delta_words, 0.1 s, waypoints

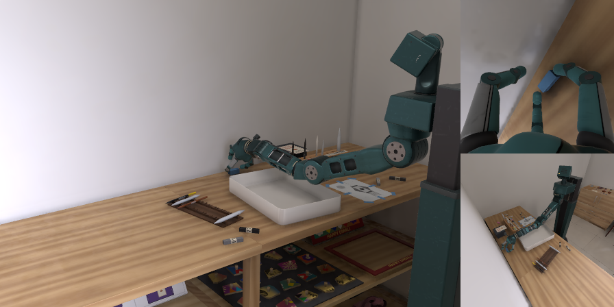R 15 703 2112, -38 69 61, 36 72 -59, 57, tips 0 -31 154, 35 20 153, -35 20 153. Base. Camera 747, 0 30 95, 100 0 0

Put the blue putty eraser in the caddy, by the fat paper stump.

R right 0 close 8t500515498i499500500m500501500 B500500500
